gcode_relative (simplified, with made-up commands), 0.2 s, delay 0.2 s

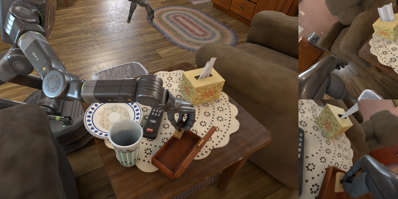R 669 -595 684, 13 -20 -97, 91 42 3, 4, tips 15 32 124, 21 47 125, 4 55 126, -12 47 122, -27 49 109. L 585 -16 815, 0 0 -100, -100 0 0, 96, tips 15 12 123, 21 -106 124, 4 -106 125, -13 -107 122, -28 -104 102. Camera 501 -1021 1244, 9 71 -70, 99 -13 1

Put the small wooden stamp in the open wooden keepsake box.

T1 G91 G1 X0.8 Y-1.3 Z-0.3 A0.0 B0.0 C0.0 S0.0
T1 M100 (thumb) -0.1 -4.7 1.0
T1 M100 (index) 0.7 2.9 1.0
T1 M100 (middle) -0.2 1.9 0.0
